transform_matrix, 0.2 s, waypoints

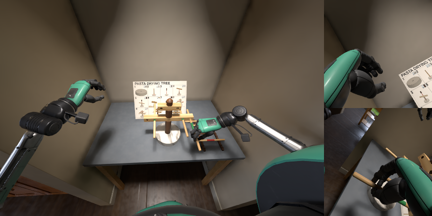R 345 -277 187, 8 23 -97, 21 95 25, 8, tips 15 35 124, 24 58 125, 6 58 125, -9 41 58, -21 41 53. L 547 134 402, 68 -39 -63, -60 19 -77, 20, tips 15 -30 125, 21 -64 125, 4 -64 125, -12 -65 122, -28 -67 109. Base. Head -15 40. Camera 93 -21 671, 72 -19 -67, -25 -97 1
right matrix: -0.975 0.207 0.081 0.345 0.221 0.947 0.234 -0.277 -0.028 0.246 -0.969 0.187; gripper: 0.008; thumb: 0.015 0.035 0.124; index: 0.024 0.058 0.125; middle: 0.006 0.058 0.125; ring: -0.009 0.041 0.058; little: -0.021 0.041 0.053
left matrix: -0.420 -0.605 0.677 0.547 -0.902 0.193 -0.387 0.134 0.103 -0.772 -0.627 0.402; gripper: 0.020; thumb: 0.015 -0.030 0.125; index: 0.021 -0.064 0.125; middle: 0.004 -0.064 0.125; ring: -0.012 -0.065 0.122; little: -0.028 -0.067 0.109
base: 0.000 0.000 0.000
head: -0.256 0.706

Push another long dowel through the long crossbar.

right matrix: -0.978 0.199 0.056 0.352 0.207 0.948 0.242 -0.280 -0.005 0.249 -0.969 0.191; gripper: 0.000; thumb: 0.016 0.046 0.121; index: 0.023 0.053 0.123; middle: 0.005 0.053 0.123; ring: -0.010 0.041 0.057; little: -0.021 0.041 0.051
left matrix: -0.420 -0.605 0.676 0.547 -0.902 0.193 -0.387 0.134 0.103 -0.772 -0.627 0.402; thumb: 0.015 -0.029 0.125; index: 0.021 -0.065 0.126; little: -0.027 -0.068 0.109
